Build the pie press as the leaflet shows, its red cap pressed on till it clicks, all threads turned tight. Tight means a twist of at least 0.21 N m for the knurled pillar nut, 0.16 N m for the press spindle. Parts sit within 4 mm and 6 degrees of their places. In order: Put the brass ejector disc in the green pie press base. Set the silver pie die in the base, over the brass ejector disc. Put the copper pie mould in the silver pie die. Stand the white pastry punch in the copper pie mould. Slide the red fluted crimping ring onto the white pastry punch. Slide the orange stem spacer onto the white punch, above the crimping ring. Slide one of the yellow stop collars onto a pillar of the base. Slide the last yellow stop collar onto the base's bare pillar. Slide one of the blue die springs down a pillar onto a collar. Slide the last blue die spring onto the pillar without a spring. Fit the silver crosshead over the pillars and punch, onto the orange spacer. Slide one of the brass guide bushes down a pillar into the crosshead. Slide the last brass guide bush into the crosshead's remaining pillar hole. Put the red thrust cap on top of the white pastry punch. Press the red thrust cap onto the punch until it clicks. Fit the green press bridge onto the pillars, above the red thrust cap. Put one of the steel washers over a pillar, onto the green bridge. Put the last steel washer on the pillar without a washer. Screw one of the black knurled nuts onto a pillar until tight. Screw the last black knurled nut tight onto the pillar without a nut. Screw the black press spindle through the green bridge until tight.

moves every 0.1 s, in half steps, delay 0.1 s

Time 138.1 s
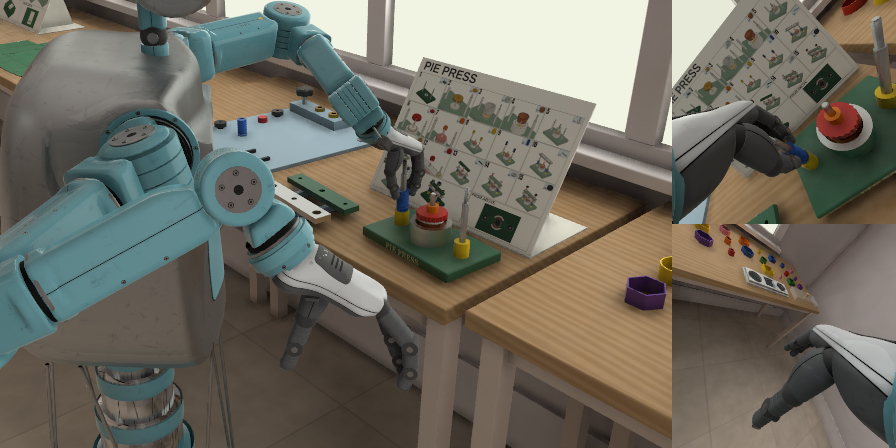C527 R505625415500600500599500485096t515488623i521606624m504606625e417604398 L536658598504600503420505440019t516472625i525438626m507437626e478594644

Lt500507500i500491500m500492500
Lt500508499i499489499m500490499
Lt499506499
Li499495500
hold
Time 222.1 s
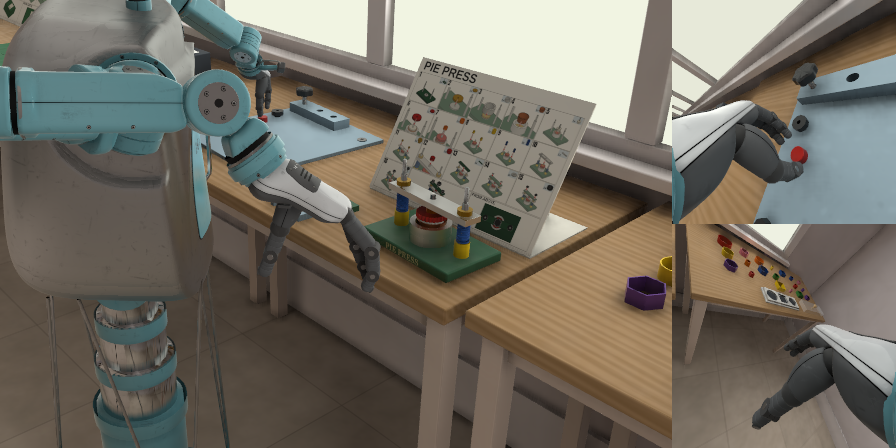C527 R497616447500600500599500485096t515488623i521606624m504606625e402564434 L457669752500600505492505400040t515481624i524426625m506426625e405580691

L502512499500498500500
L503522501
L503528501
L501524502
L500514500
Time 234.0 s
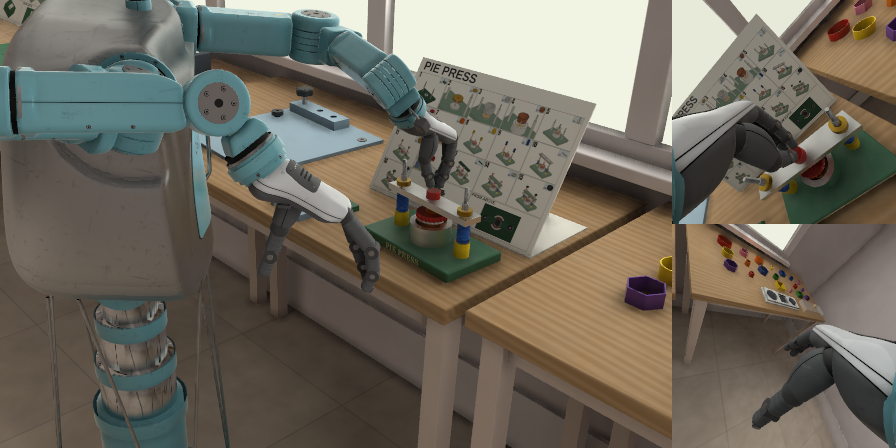C527 R497616447500600500599500485096t515488623i521606624m504606625e402564434 L548646582500600500420500439000t515462624i524449626m507448625e493594632

L500512500t500496500
L500514500t500498500
L500514500t500494498i499503499m499503499
L500518500t501487495i498507497m499507497
L500522500501500502500t502480492i497510496m499510495
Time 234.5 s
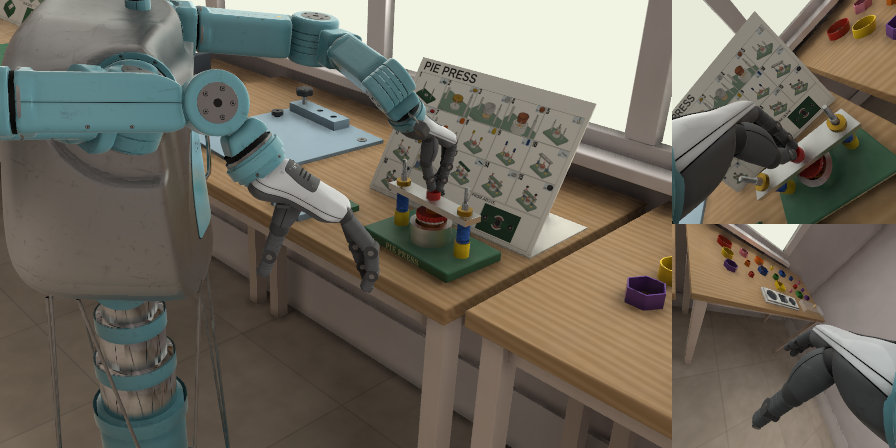C527 R497616447500600500599500485096t515488623i521606624m504606625e402564434 L548648582501600499420501439000t515459624i524450625m506451625e493595631

L499526503t502482492
L499526503
L499528503m499506496
Lt502483493
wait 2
L503482503t502485494i498506497m499504497
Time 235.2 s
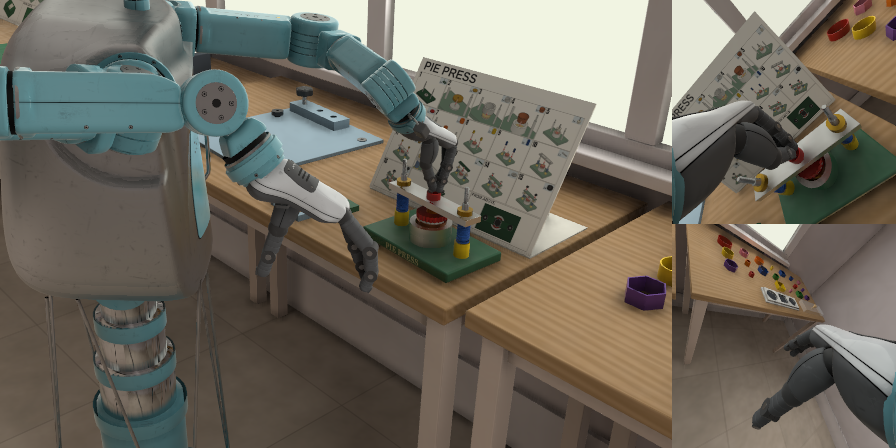C527 R497616447500600500599500485096t515488623i521606624m504606625e402564434 L548648582502600499420501439000t515458623i523451625m507452624e493596631

L503464507t501499498i501492501m500493500
L514458524t500519501i503477502m501477502
L521472547t499529502i502474501m501476502
L529486572t499527502i500478500m500476502
L530502591i498487498m499486500e481494559
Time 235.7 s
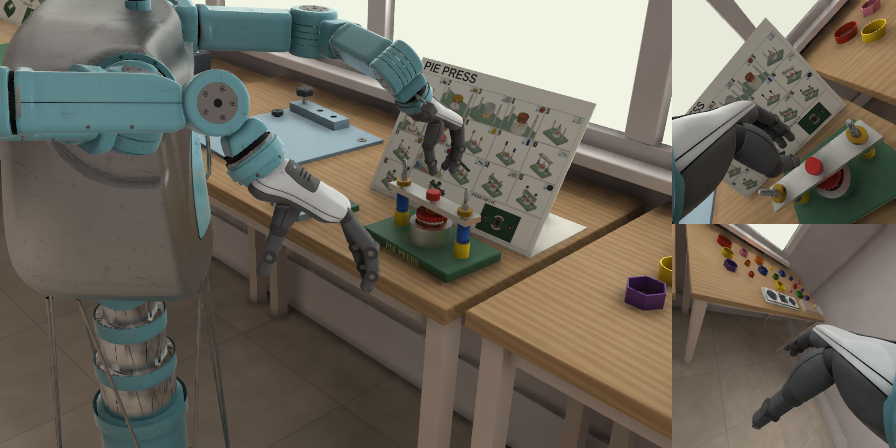C527 R497616447500600500599500485096t515488623i521606624m504606625e402564434 L553641591500600500420500440038t515480625i526426626m507428626e492592637

L513514602i498494499e474498573
L492520603502502499500e464504581
L465524594e455510587
L443524583e448510586
L423524572e442510582
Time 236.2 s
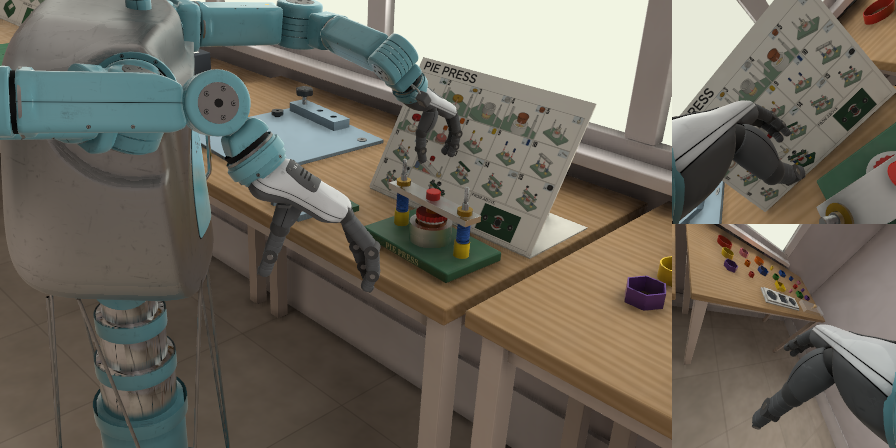C527 R497616447500600500599500485096t515488623i521606624m504606625e402564434 L548646616500600501420501440051t515486625i524420625m506420625e482593658

L414522559e439508574
L405524547501500502500
L401526538
L400526530
L398526526501500502500
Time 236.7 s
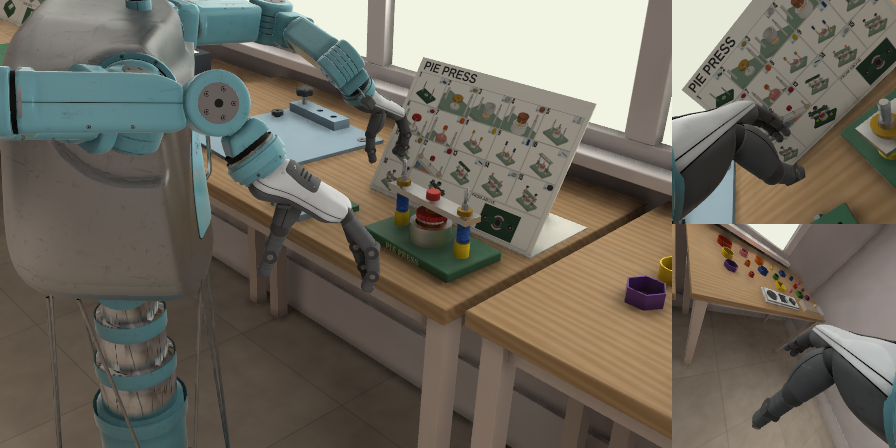C527 R497616447500600500599500485096t515488623i521606624m504606625e402564434 L524652629501600501420501440051t515486625i524420625m506420625e465596676

L399530522e440506539
L401536516
L412542512501500502500
L428546508
L453544506
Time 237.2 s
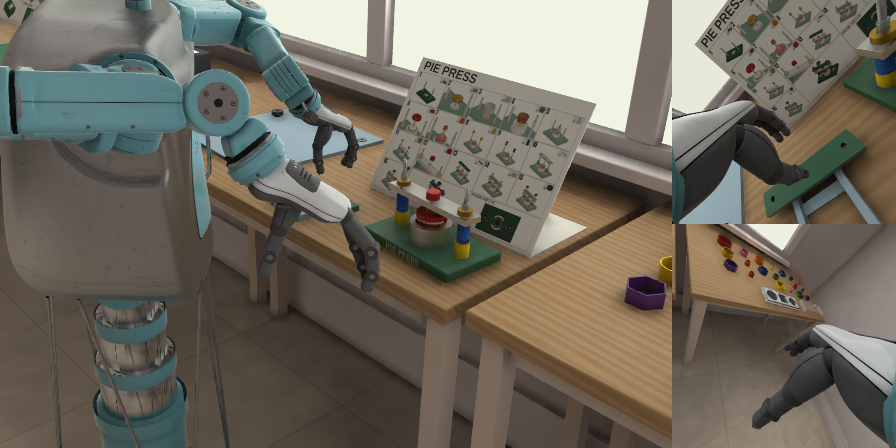C527 R497616447500600500599500485096t515488623i521606624m504606625e402564434 L500662633500600502420501441051t515486625i524420625m506420625e451600684

L476536503
L492522501
hold
hold
hold
L504514498499500498500
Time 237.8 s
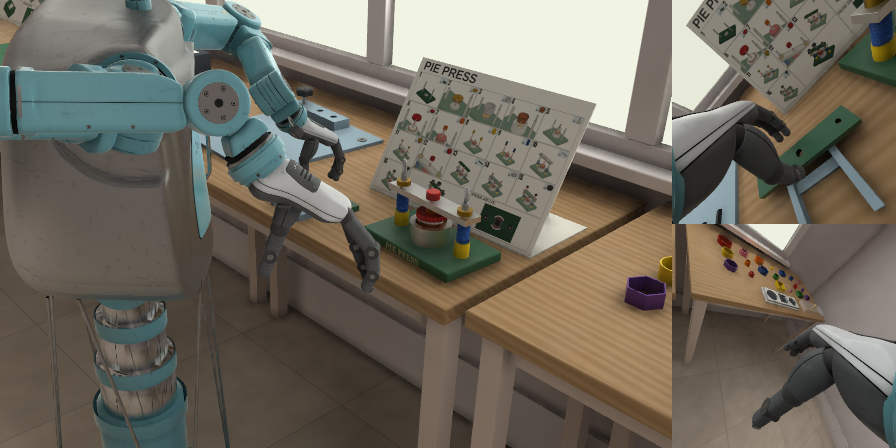C527 R497616447500600500599500485096t515488623i521606624m504606625e402564434 L496667634500600502420501441051t515486625i524420625m506420625e449603684

L506530498
L504536498499502498500
L502532499e503508497
L500522500
hold
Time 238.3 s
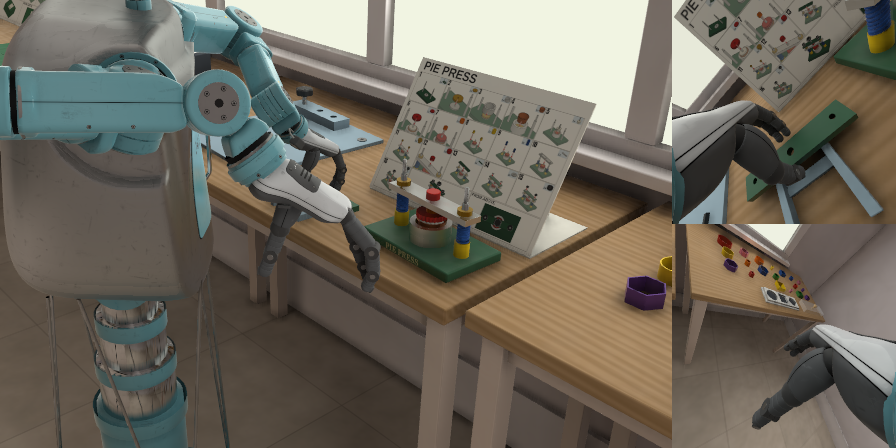C527 R497616447500600500599500485096t515488623i521606624m504606625e402564434 L497674633501600501419502441051t515486625i524420625m506420625e450605683

hold
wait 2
Lt500496500i500503500m500503500
Lt500494500i500505500m500505500
Li500505500m500505500
Lt500495500i500505500m500505500
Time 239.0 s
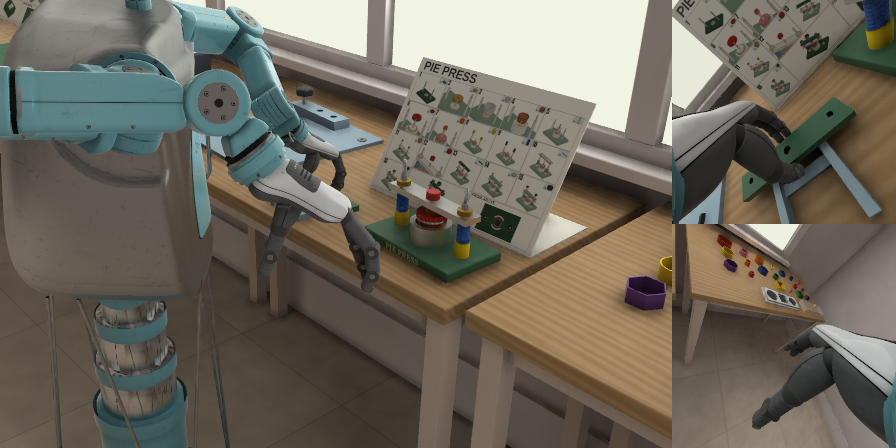C527 R497616447500600500599500485096t515488623i521606624m504606625e402564434 L497674633501600501419501441044t515482625i524424626m506424625e450605683

Lt500496500i500505500m500505500
Lt500496500i500505500m500505500
Lt500499500i500505500m500505500
Lt500495499i500502499m500502499
Lt501484496i499507498m500507497
Lt502473493i499512497m499511496
L500496500t503471491i498514496m499513495
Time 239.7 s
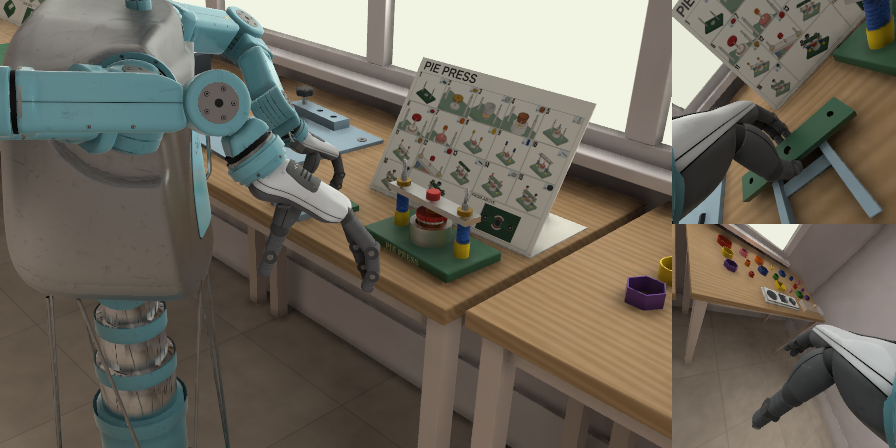C527 R497616447500600500599500485096t515488623i521606624m504606625e402564434 L497674633501600501419501441033t515478624i524429625m507429625e450605683

L502480499i498515496m499514495
L505458496t503472491
L513434480
L524414462
L535412443e569476468
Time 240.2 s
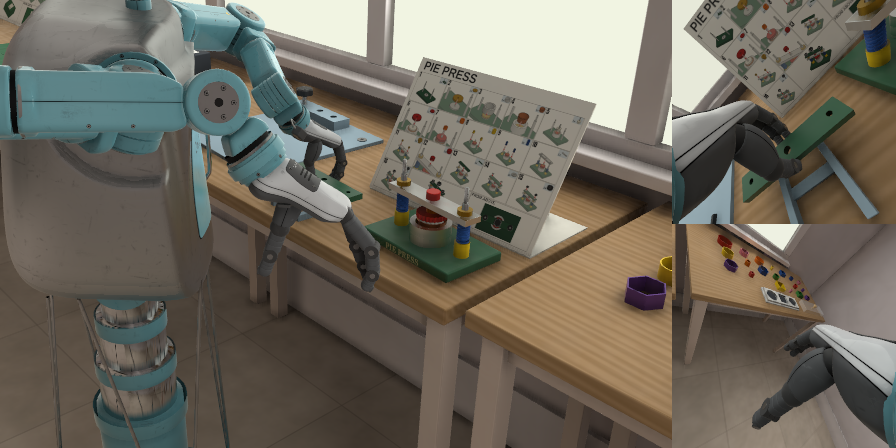C527 R497616447500600500599500485096t515488623i521606624m504606625e402564434 L500663629501600501419501441032t515477624i523430625m506430625e454602682

L544422433500498500500e586476450
L550432426e588480441
L554438424e585468433
L555442422e582440430
L557446423e573420425
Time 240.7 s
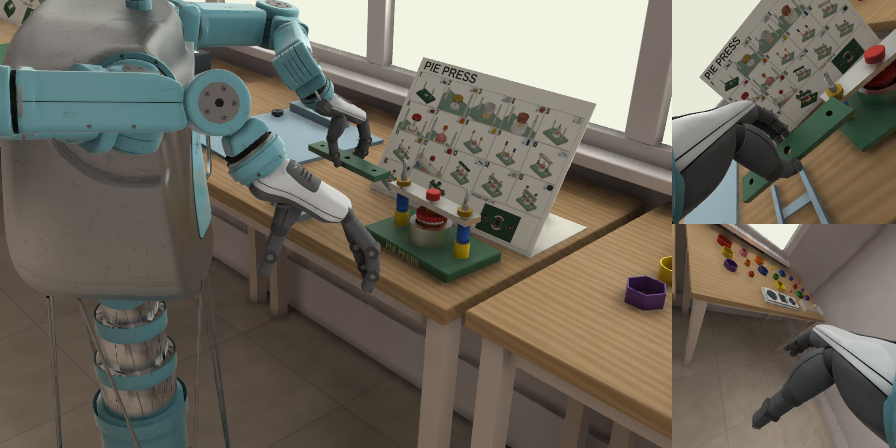C527 R497616447500600500599500485096t515488623i521606624m504606625e402564434 L512646610501600501420501441032t515477624i523430625m506430625e476593666

L560446424e560412420
L561446428e546424423
L565446431499500498500e537448427
L570450433e532466424
L576452437t501472491
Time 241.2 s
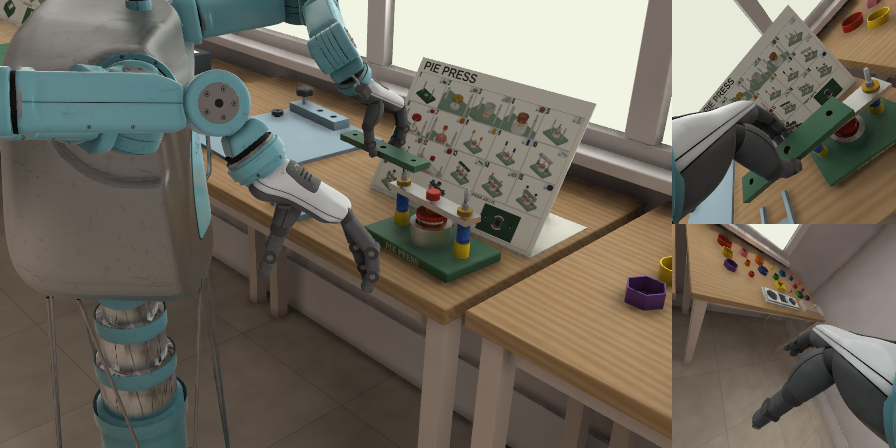C527 R497616447500600500599500485096t515488623i521606624m504606625e402564434 L529633591501600501420501440032t515477624i523430625m506430625e488577645

L580458446
L576472463499500498500
L565488480
L545506493
L526516500
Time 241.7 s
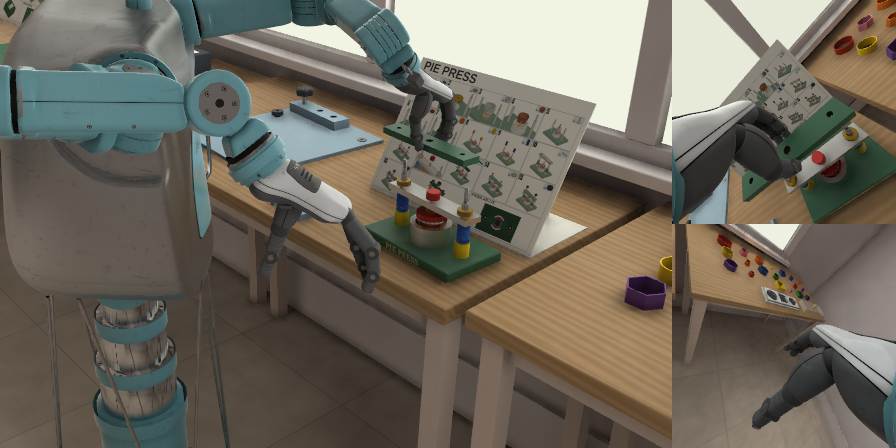C527 R497616447500600500599500485096t515488623i521606624m504606625e402564434 L546627582501600501420501440032t515477624i523430625m506430625e492575633

L512514502
hold
hold
hold
hold
hold
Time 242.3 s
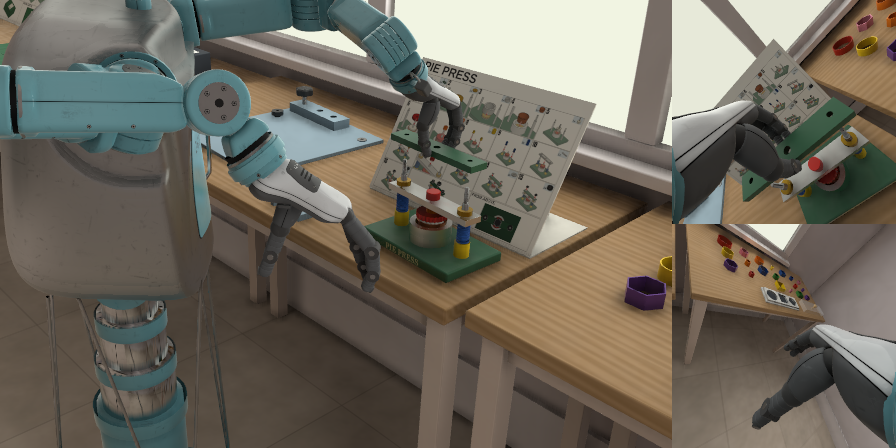C527 R497616447500600500599500485096t515488623i521606624m504606625e402564434 L548630582502600501420502440032t514477624i523430625m506430625e493578631

L499494503
hold
hold
hold
L498512496
L498528494501498502500
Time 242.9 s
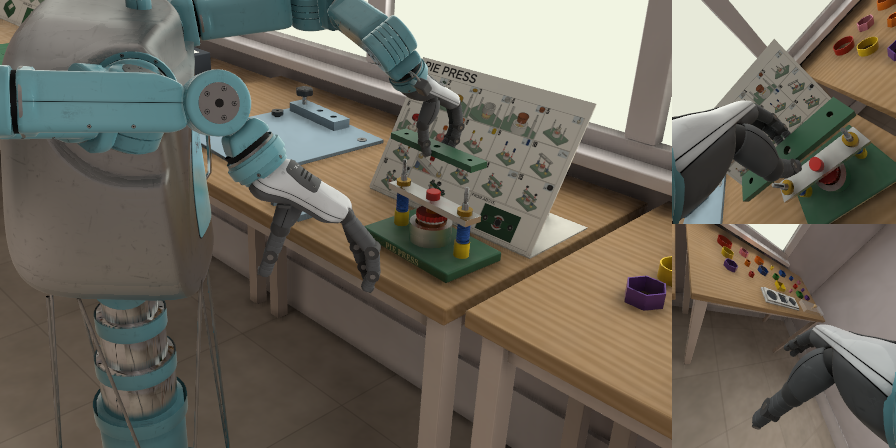C527 R497616447500600500599500485096t515488623i521606624m504606625e402564434 L548631582502600501420502440032t514477624i523430625m506430625e493578632

L498536496e503516492
L499532498e501510497
L497518499
hold
hold
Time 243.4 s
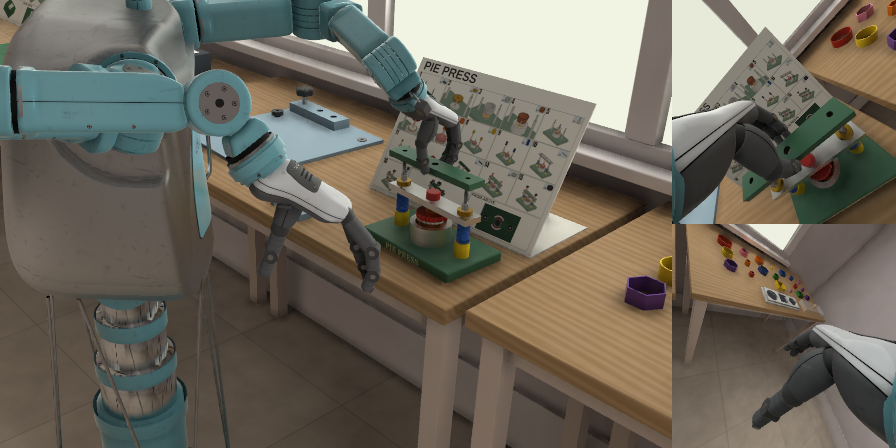C527 R497616447500600500599500485096t515488623i521606624m504606625e402564434 L548638582501600501420501440032t514477624i523430625m506430625e493581631

hold
L500498500
L502504499
L502508499498502501500
L500508500
L500506500
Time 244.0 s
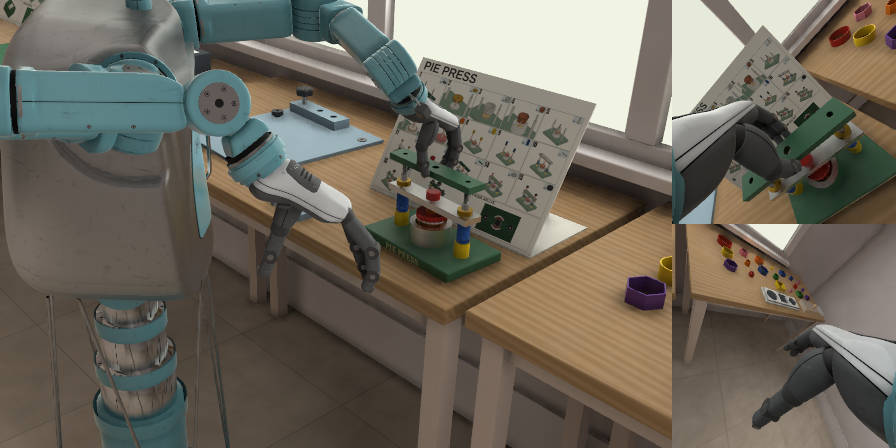C527 R497616447500600500599500485096t515488623i521606624m504606625e402564434 L548640582500600500420500440032t514477624i523430625m506430625e493582630

L500506500
L500508500
L500508500
L498508501
L497506499
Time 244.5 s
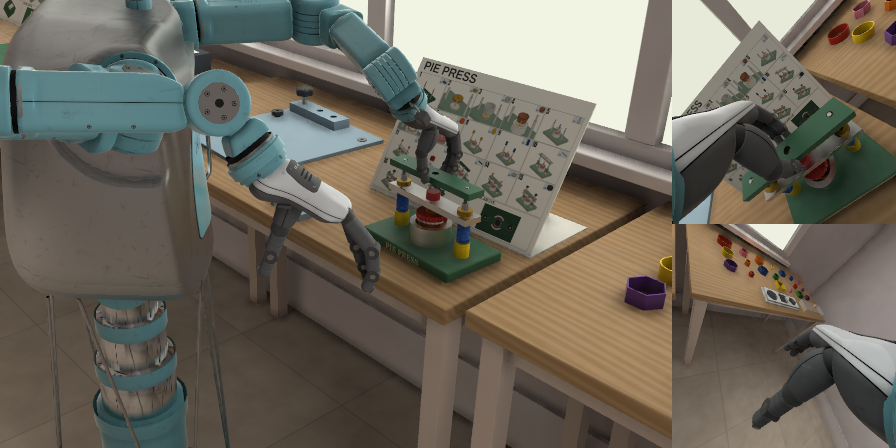C527 R497616447500600500599500485096t515488623i521606624m504606625e402564434 L548643582500600500420501440032t514477624i523430625m506430625e493584631

L499508498
L500508500
L500508500
L500506500
L500506500
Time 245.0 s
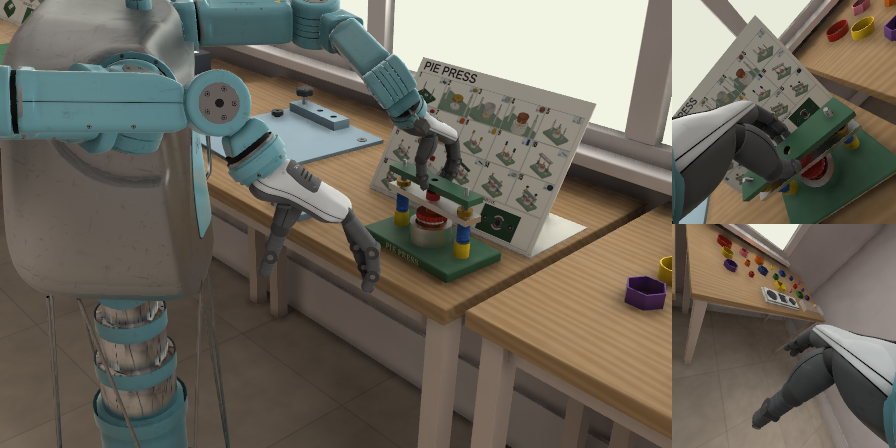C527 R497616447500600500599500485096t515488623i521606624m504606625e402564434 L548646582500600500420500440032t514477624i523430625m506430625e493586630

L498504501
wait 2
L500502500t502474492i499514497m500513496
Lt501488498i500506499m500506499
Lt500501500i500499500m500499500
hold
Lt500501500i500498500m500498500
Lt500501500i500498500m500498500
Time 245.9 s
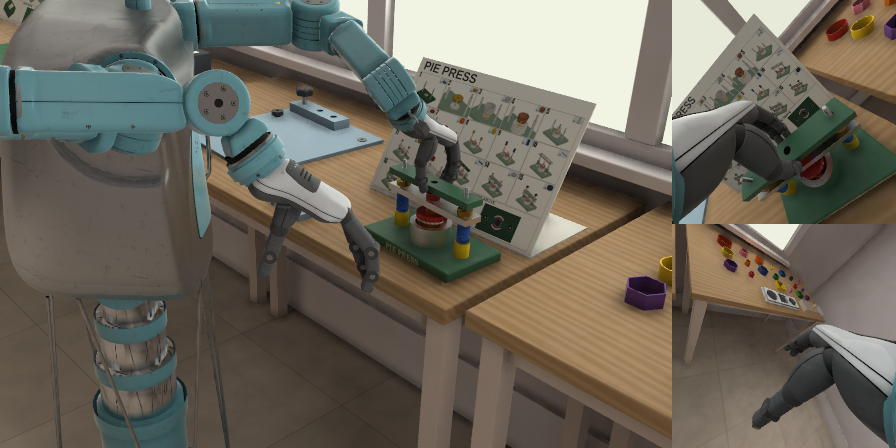C527 R497616447500600500599500485096t515488623i521606624m504606625e402564434 L548647582501600500420501440037t514480625i523428625m506428625e493586630

Lt500503500i500496500m500496500
Lt501507500i500493500m500494500
Lt501505500i500496500m500496500
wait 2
Lt500499500
hold
L500498500
L500494500
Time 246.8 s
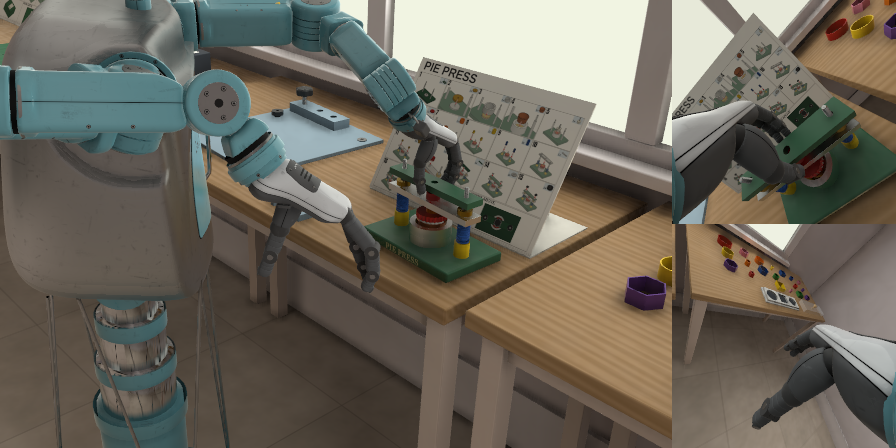C527 R497616447500600500599500485096t515488623i521606624m504606625e402564434 L548647582500600500420501440047t515484625i523422625m506422625e493586630

L500484500
L498470501
L494460507
L488456513e495470519
L478472526e491476532
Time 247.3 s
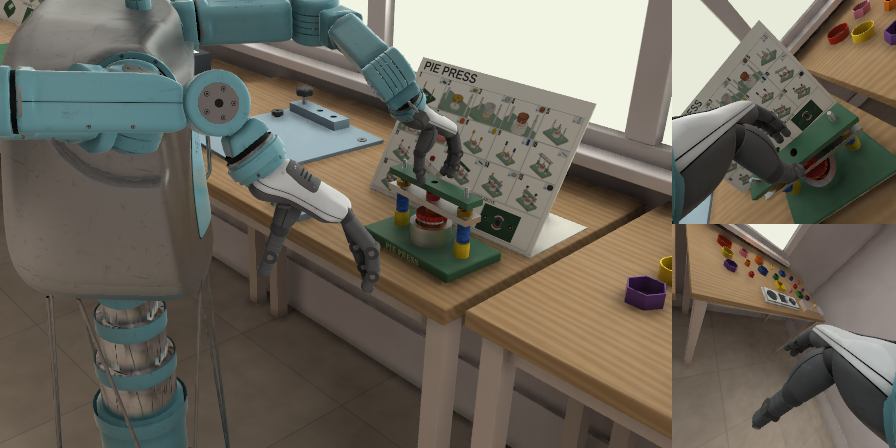C527 R497616447500600500599500485096t515488623i521606624m504606625e402564434 L548641582501600500420501440047t515484625i523422625m506422625e493584632

L469492536
L468506539
L474510532
L484508519
hold
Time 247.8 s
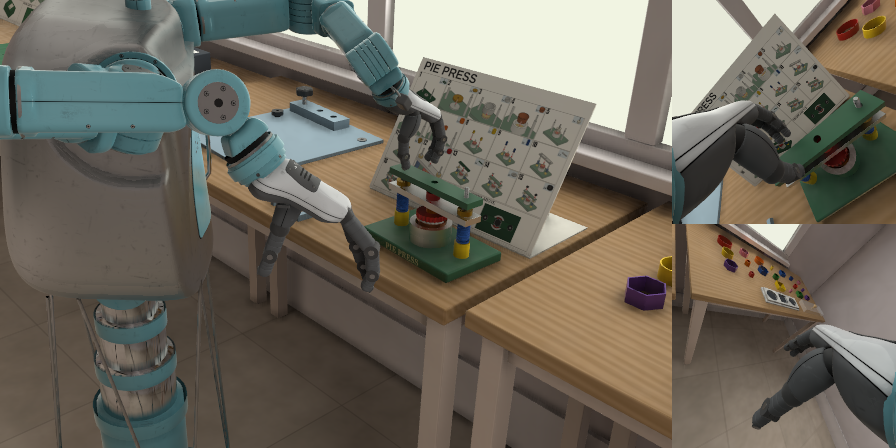C527 R497616447500600500599500485096t515488623i521606624m504606625e402564434 L541639590501600500420501440047t515484625i523422625m506422625e490581641

hold
hold
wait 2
Lt500502500i500497501m500502499
Lt500509501i498490502m499514493
Lt500519501i495480501m499526477
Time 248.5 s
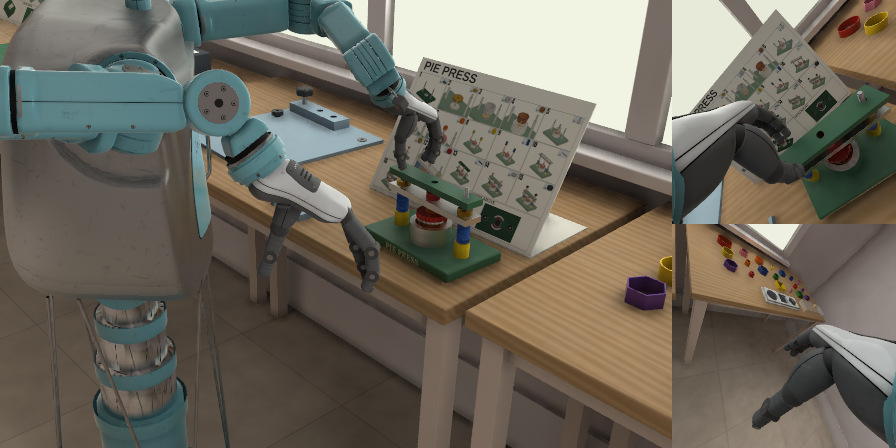C527 R497616447500600500599500485096t515488623i521606624m504606625e402564434 L540639591500600500420501440048t515485625i523421626m506424625e490581642

Lt500524499i494477498m500530460
Lt500520497i494483496m501520457
Lm501509475
hold
Lm500500496
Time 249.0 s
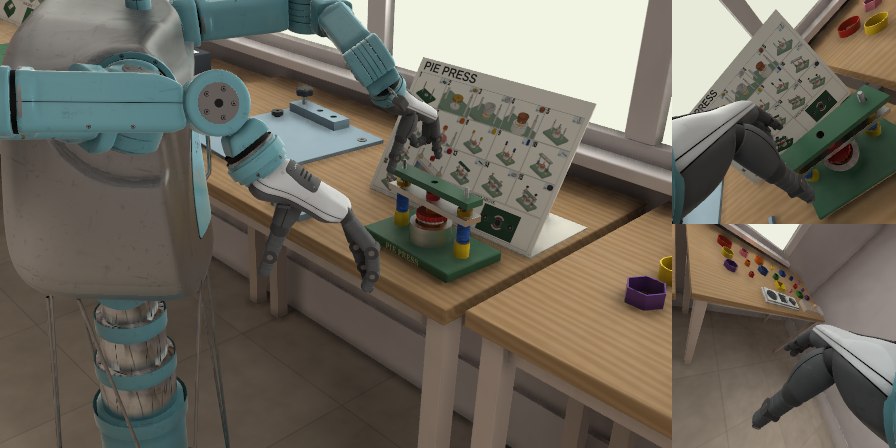C527 R497616447500600500599500485096t515488623i521606624m504606625e402564434 L540639591500600500420501440069t515512623i516398625m506457578e490581642

hold
hold
hold
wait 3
L497482503t500491501i499503500
L493466509t500486501i499509500
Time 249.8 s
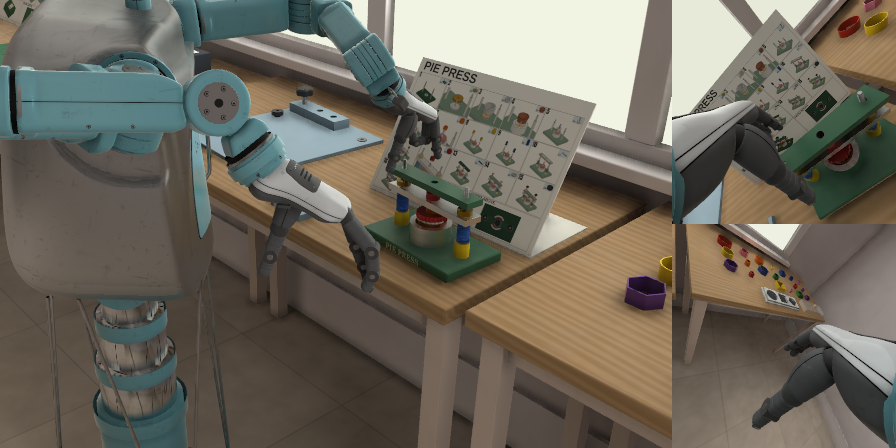C527 R497616447500600500599500485096t515488623i521606624m504606625e402564434 L540639591500600500420500440070t515512623i516399625m506456574e490581643

L482464529t500485500i499510500
L467474552t500487494e474482554
L455492576502498499500t500488487i500507491e461488574
L449506592t501488484i501510484e448496586
L447518599500498500500t501490487i501511483e437504590
